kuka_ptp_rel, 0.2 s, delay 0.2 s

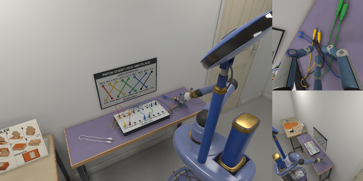R joints 86 68 49 104 14 2 91, 534 -324 52, 72 7 -69, -68 -7 -73, 27, tips 0 -21 146, 19 10 146, -19 11 147. Torso joints 593. Base. Camera -386 811 1157, 69 -45 -57, -58 -81 -6

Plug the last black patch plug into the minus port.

PTP_REL {A1 -3.31, A2 1.36, A3 0.10, A4 0.48, A5 2.99, A6 -8.23, A7 2.57}
GRIP(27.2)
